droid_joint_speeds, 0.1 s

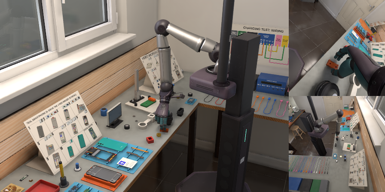R joints -25 70 9 117 -78 -29 -13, 236 260 36, 0 0 -100, -46 89 0, 38, tips 15 20 124, 24 73 126, 7 73 126, -10 40 66, -22 39 60. Torso joints 810. Base. Camera -903 1639 1053, 62 -66 -42, -73 -68 -1

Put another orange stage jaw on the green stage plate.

[0.00, 0.16, -0.02, -0.10, 0.07, -0.03, -0.11, 0.82, 0.000, 0.033, 0.001, 0.000, -0.052, 0.001, 0.000, -0.051, 0.001, 0.000, 0.000, 0.000, 0.000, 0.000, 0.000, 0.000, 0.000, 0.000, 0.00]
